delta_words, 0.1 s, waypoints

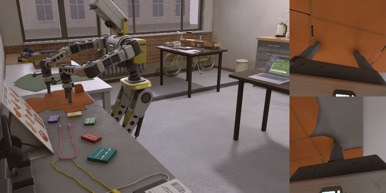R -727 541 1805, -1 100 1, -45 -1 90, 0. L -540 548 1654, -1 100 0, -45 0 89, 109. Base. Camera 563, -1 31 95, 100 2 0

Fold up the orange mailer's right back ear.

R right 5 up 18 near 9 tipnear 6 ccw 1 tipright 3 L right 1 down 12 ccw 1 open 1 B500500501
